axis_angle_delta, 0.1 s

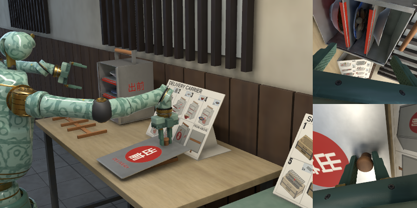R 628 -451 65, 1 0 -100, 100 0 1, 29. L 540 234 257, 88 -37 -30, 28 -13 95, 110. Base. Camera -274 -1836 680, 51 82 -26, 84 -54 -3

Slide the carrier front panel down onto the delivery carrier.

right position: -0.1 1.6 3.9; rotation: 0.08 -1.00 0.00 2.5; gripper: 0.0
left position: 0.0 0.0 0.0
base: 0.0 0.0 0.0
